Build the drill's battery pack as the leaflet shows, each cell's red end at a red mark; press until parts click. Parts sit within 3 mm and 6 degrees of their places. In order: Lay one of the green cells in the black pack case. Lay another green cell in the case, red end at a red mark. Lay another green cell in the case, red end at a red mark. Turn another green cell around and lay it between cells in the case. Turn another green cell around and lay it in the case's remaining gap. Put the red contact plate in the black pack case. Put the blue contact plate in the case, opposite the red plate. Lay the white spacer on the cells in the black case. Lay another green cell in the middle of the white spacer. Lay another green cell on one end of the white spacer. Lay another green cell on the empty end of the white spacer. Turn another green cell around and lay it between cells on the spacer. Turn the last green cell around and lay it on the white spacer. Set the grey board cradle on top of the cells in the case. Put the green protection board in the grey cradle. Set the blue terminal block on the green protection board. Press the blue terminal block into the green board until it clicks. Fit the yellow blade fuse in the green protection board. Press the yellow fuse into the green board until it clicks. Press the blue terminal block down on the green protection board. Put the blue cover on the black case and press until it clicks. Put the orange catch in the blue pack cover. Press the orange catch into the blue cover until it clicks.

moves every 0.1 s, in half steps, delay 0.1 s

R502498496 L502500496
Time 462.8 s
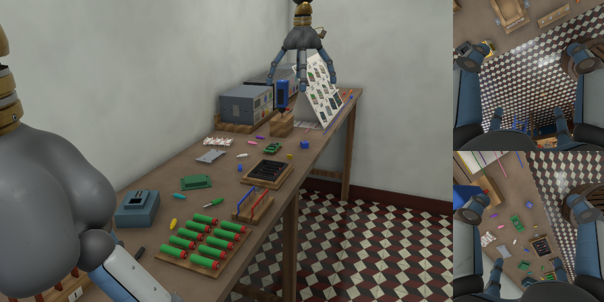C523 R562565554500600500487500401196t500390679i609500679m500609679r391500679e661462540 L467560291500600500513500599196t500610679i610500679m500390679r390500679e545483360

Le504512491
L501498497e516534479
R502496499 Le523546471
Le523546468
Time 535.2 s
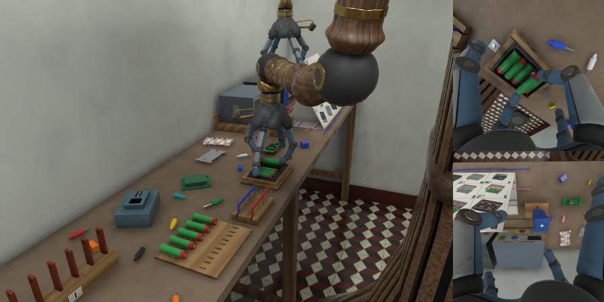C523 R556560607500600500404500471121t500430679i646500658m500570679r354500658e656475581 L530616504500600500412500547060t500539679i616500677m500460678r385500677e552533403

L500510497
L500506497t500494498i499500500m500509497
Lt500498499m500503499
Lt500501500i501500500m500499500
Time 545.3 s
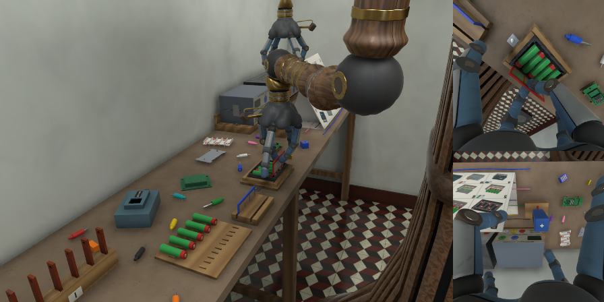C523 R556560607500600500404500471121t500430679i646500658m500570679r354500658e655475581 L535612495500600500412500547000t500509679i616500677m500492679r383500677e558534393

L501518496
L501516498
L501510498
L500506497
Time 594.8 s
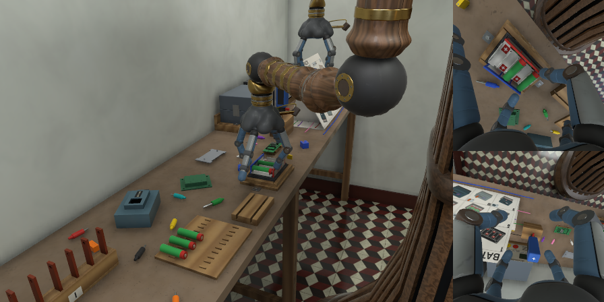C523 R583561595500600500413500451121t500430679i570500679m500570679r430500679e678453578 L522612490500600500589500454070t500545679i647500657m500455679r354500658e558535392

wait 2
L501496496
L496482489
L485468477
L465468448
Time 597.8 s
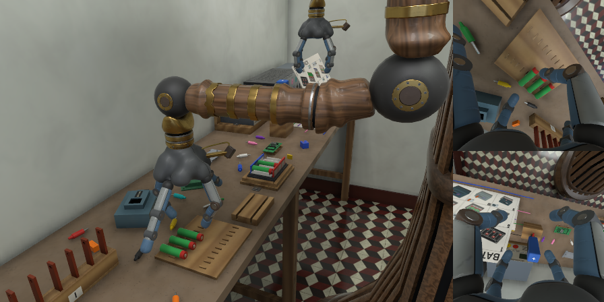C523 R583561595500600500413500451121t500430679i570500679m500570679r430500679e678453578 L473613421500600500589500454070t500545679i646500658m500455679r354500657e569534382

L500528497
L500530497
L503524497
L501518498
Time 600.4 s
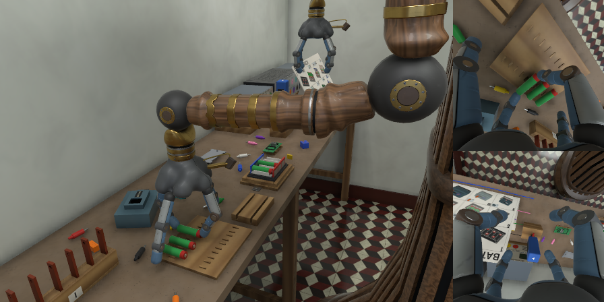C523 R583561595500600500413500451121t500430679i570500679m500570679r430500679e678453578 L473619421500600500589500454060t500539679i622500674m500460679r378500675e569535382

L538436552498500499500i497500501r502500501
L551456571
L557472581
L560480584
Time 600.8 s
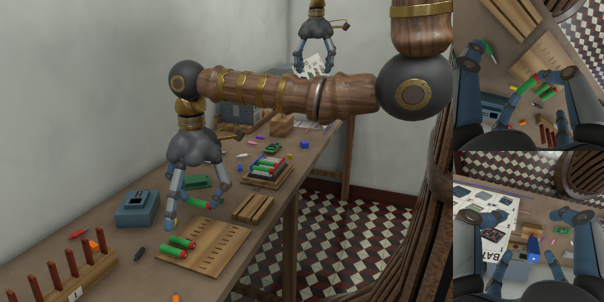C523 R583561595500600500413500451121t500430679i570500679m500570679r430500679e678453578 L480606432500600499589500454060t500539679i617500677m500460679r380500676e572534382

L559486585
L559490585
L560494584
L560494584
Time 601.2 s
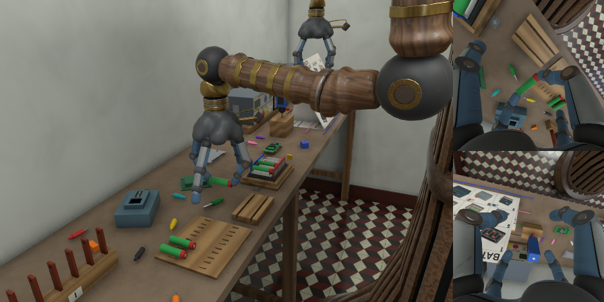C523 R583561595500600500413500451121t500430679i570500679m500570679r430500679e678453578 L493603451500600499589500454060t500539679i616500677m500460679r381500676e571534383

L559496585
L559498585
L560500584
L560500584
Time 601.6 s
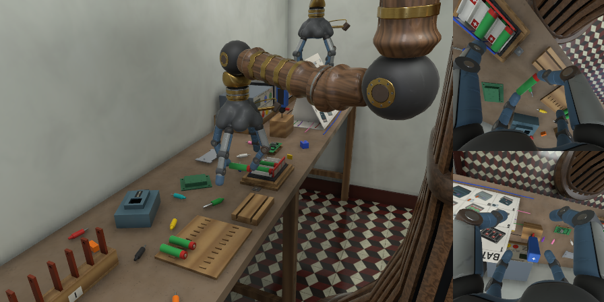C523 R583561595500600500413500451121t500430679i570500679m500570679r430500679e678453578 L506602471500600499589500454060t500539679i616500677m500460679r381500676e566535386

L559502585
L558502584
L556504580
L554508576
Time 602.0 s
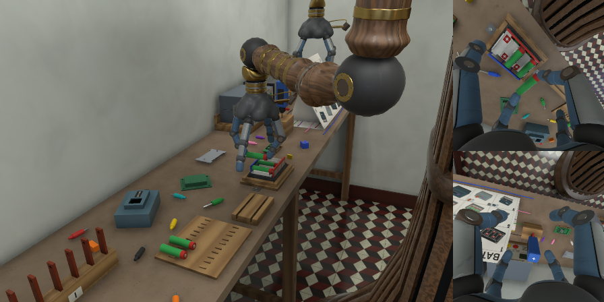C523 R583561595500600500413500451121t500430679i570500679m500570679r430500679e678453578 L520603490500600498589500454060t500539679i616500677m500460679r381500676e556534393

L546510564
L534510549
L526510534
L516510524
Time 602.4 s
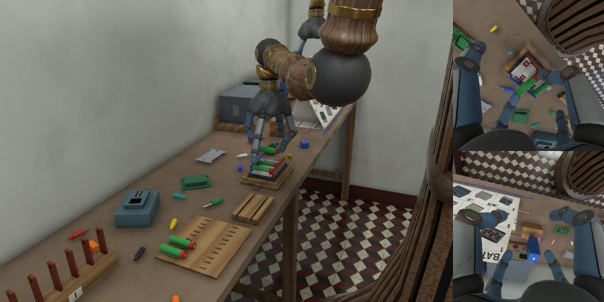C523 R583561595500600500413500451121t500430679i570500679m500570679r430500679e678452578 L529605503499600498589500454060t500539679i616500677m500460679r381500676e547532402

L510508513
L505506507
L504504501
hold
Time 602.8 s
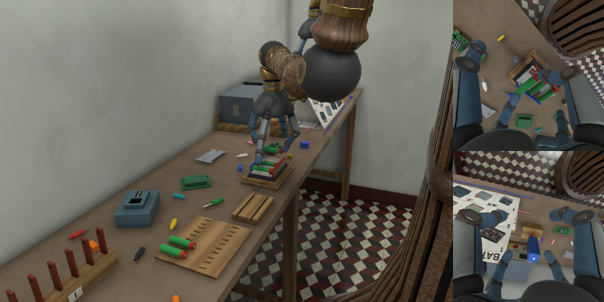C523 R583561595500600500413500451121t500430679i570500679m500570679r430500679e678452578 L532607509500600499589500454060t500539679i616500677m500460679r381500676e545532405

hold
hold
L500506497502502501500
L498512496
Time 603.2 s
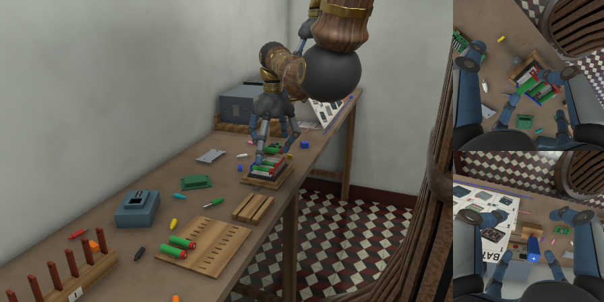C523 R583561595500600500413500451121t500430679i570500679m500570679r430500679e678452578 L532608509500600500589500454060t500539679i616500677m500460679r381500676e545532405

L498514496
L500514497
L501512498
L501508498t500494498i499500500m500509497r501500500
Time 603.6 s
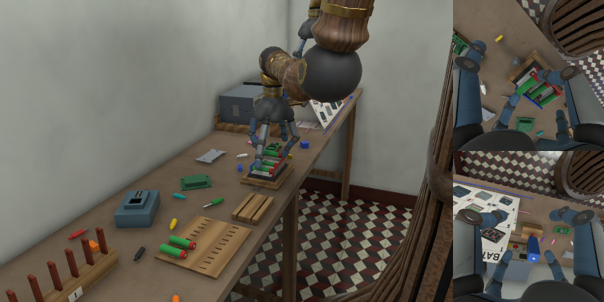C523 R583561595500600500413500451121t500430679i570500679m500570679r430500679e678452578 L532611509500600500588500453060t500539679i616500677m500460679r381500676e545532405

Lt500498499i499500500m500503499
Lt500501500i501500500m500499500r499500500
Lt500501500i501500500m500498500r499500500
Lt500502500m500498500
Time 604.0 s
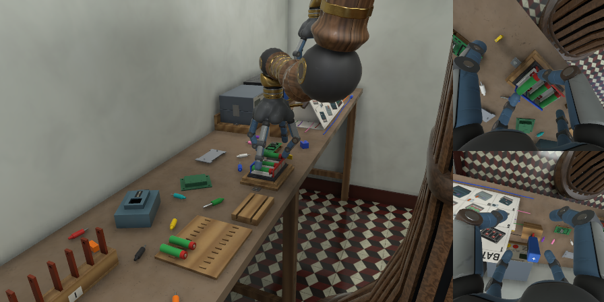C523 R583561595500600500413500451121t500430679i570500679m500570679r430500679e678452578 L532612509499600500588501453062t500540679i616500677m500459679r381500676e545532405

Lt500502500m500497500
Lt500503500m500496500
Lm500495501
Lt500502500i514500492m500498500r487500492
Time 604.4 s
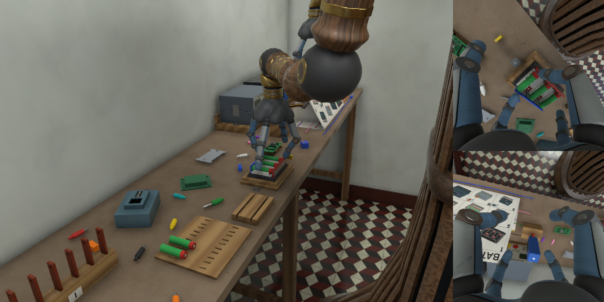C523 R583561595500600500413500451121t500430679i570500679m500570679r430500679e678453578 L532612509500600500588500453068t500543679i617500677m500456679r381500676e545532405

Li519500489r485500491
Li520500488m500501500r484500490
Li517500488r486500490
Li511500491r489500491
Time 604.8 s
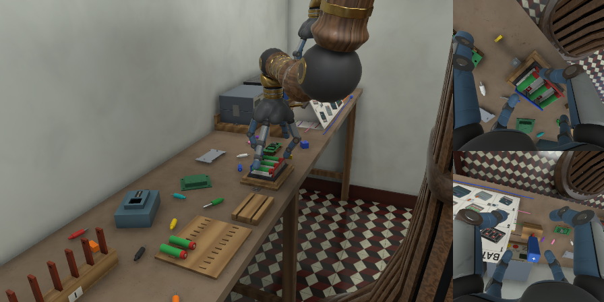C523 R583561595500600500413500451121t500430679i570500679m500570679r430500679e678452578 L532612509500600500588500453070t500544679i636500666m500455679r365500667e545532405

Li508500494r492500493
Lr495500496
L499496494
L496482489r495500496
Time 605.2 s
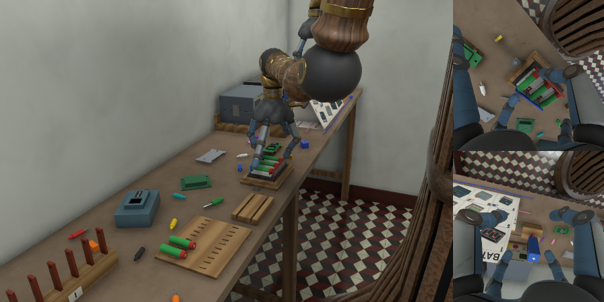C523 R583561595500600500413500451121t500430679i570500679m500570679r430500679e678452578 L532612509500600500588500453070t500544679i646500658m500455679r357500660e545532405

L488470477r498500498
L470470449
L450478425r499500499
L445486413
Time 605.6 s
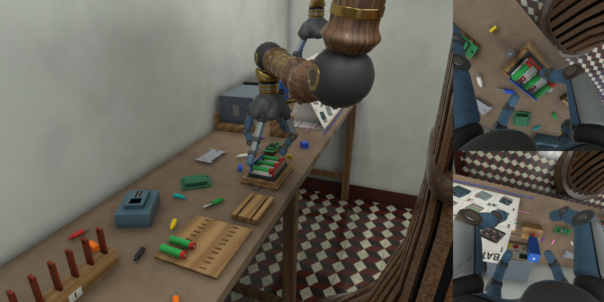C523 R583561595500600500413500451121t500430679i570500679m500570679r430500679e678452578 L527607501500600501588500453070t500544679i646500658m500455679r356500660e549533400

L443490409r497500497
L443494409
L442498410
L441498412r497500497
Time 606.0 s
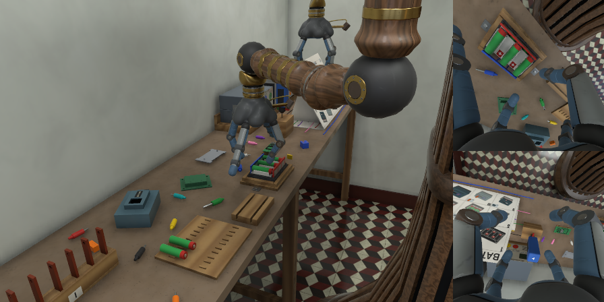C523 R583561595500600500413500451121t500430679i570500679m500570679r430500679e678452578 L514605482500600501588500453070t500544679i646500658m500455679r356500660e561535389

L442498410
L442500410
L442502410
L440502409
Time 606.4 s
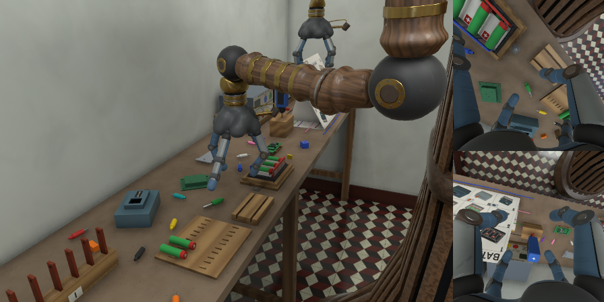C523 R583561595500600500413500451121t500430679i570500679m500570679r430500679e678453578 L502605463500600501588500453070t500544679i646500658m500455679r357500660e569534384

L442500410
L443502412e512500502
L443504412
L442506410
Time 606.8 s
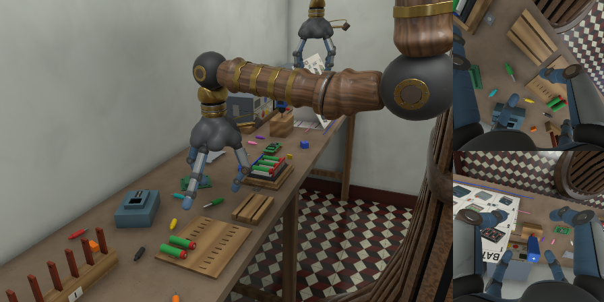C523 R583561595500600500413500451121t500430679i570500679m500570679r430500679e678453578 L490605446500600501588500453070t500544679i646500658m500455679r357500660e573534382

L443508412
L444512414
L449514421
L458516434
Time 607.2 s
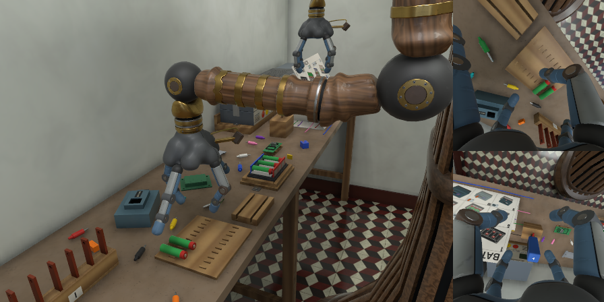C523 R583561595500600500413500451121t500430679i570500679m500570679r430500679e678453578 L476608425500600501588500453070t500544679i646500658m500455679r357500660e572534382

L468516448
L479518462
L486516476
L492512485
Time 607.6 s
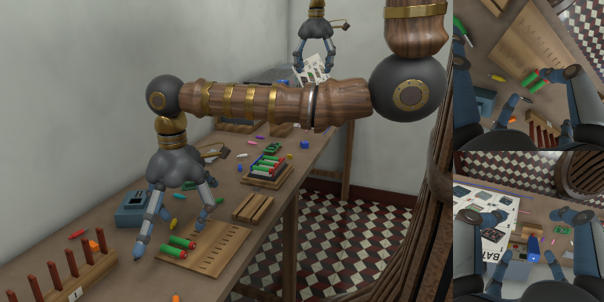C523 R583561595500600500413500451121t500430679i570500679m500570679r430500679e678453578 L470611415500600501588500453070t500544679i646500658m500455679r357500660e569535382

L495510491
hold
L501502496
hold
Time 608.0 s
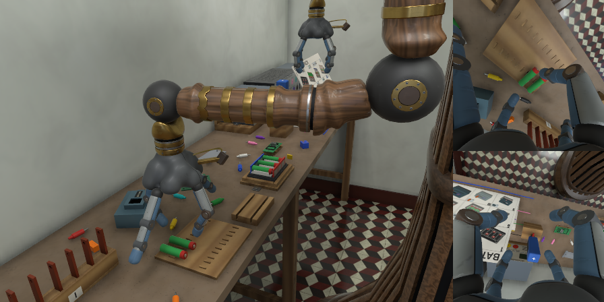C523 R583561595500600500413500451121t500430679i570500679m500570679r430500679e678453578 L469613413500600500588500453070t500544679i646500658m500455679r357500660e568535383

hold
hold
L501510498
L501520498
L501526498501498498500
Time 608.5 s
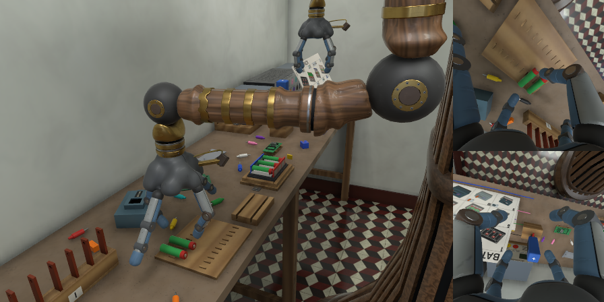C523 R583561595500600500413500451121t500430679i570500679m500570679r430500679e678453578 L469615413500600500588500453070t500544679i646500658m500455679r357500660e568535383

L501528498
L503526497
L503518497
L501512498
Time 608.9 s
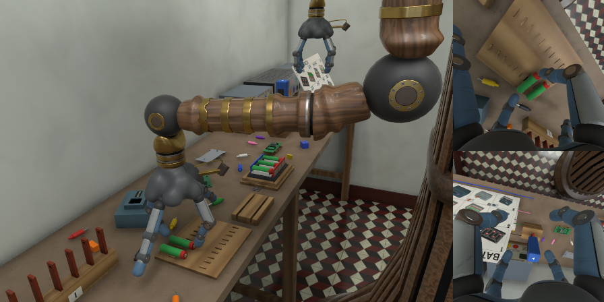C523 R583561595500600500413500451121t500430679i570500679m500570679r430500679e678453578 L469621413501600500589500454070t500544679i646500658m500455679r357500660e567535383

L501506498
L501502498
Lt500496500m500503500r497500498
Lt500494500m500505500
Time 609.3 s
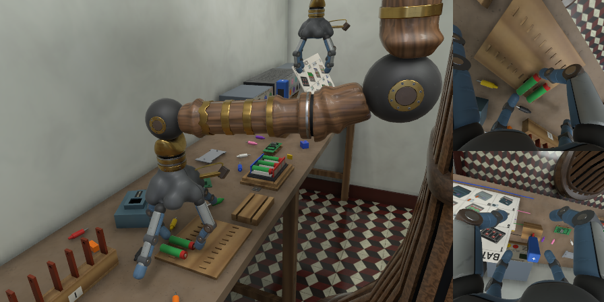C523 R583561595500600500413500451121t500430679i570500679m500570679r430500679e678453578 L469622413500600500589500454070t500544679i646500658m500455679r357500660e567535383

Lm500506500
Lt500495500m500506500
Lt500497499m500503499
Lt500494498i497500502m500507497r503500503
Lt500492496i493500506m500512495r508500506
